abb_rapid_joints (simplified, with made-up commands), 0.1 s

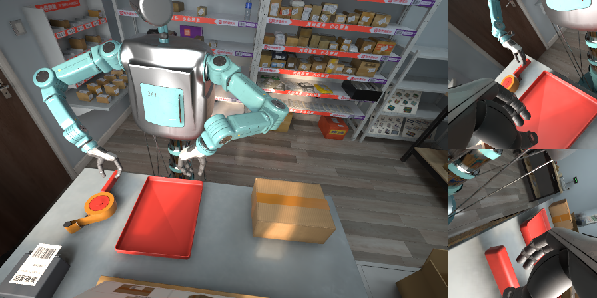R joints 57 60 -94 109 -88 27 98, 368 -177 62, 41 12 -91, -28 96 0, 42, tips 15 19 124, 21 76 125, 4 75 125. L joints 66 57 -57 101 101 -83 -50, 423 248 260, 0 12 -99, 0 99 12, 20, tips 15 -29 124, 21 -64 125, 4 -64 126. Torso joints 459. Base. Camera 888 412 797, -75 -11 -66, -20 98 6
T_ROB_R: MoveAbsJ [56.9,60.1,-93.9,109.3,-87.8,26.6,97.8], v10, fine, tool0;
T_ROB_R: g_MoveTo 42.0;
T_ROB_R: Set_thumb [15.3,18.6,124.2];
T_ROB_R: Set_index [21.0,75.9,125.2];
T_ROB_R: Set_middle [4.4,75.4,124.9];
T_ROB_L: MoveAbsJ [66.0,56.6,-57.3,101.1,101.1,-83.0,-49.7], v10, fine, tool0;
T_ROB_L: g_MoveTo 19.9;
T_ROB_L: Set_thumb [14.6,-29.2,124.5];
T_ROB_L: Set_index [21.0,-64.0,125.2];
T_ROB_L: Set_middle [4.2,-64.2,125.5];
Set_torso [459.1];
Set_base [0.0,0.0,0.0];

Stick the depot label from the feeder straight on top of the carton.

T_ROB_R: MoveAbsJ [60.9,64.7,-92.5,117.2,-90.3,30.5,104.5], v400, fine, tool0;
T_ROB_R: g_MoveTo 45.4;
T_ROB_R: Set_thumb [15.4,16.6,124.1];
T_ROB_R: Set_index [20.9,77.6,125.2];
T_ROB_R: Set_middle [4.5,76.9,124.9];
T_ROB_L: MoveAbsJ [66.0,56.6,-57.3,101.0,101.1,-83.0,-49.8], v10, fine, tool0;
T_ROB_L: Set_thumb [14.7,-28.9,124.6];
T_ROB_L: Set_index [21.0,-64.2,125.2];
T_ROB_L: Set_middle [4.2,-63.5,125.3];
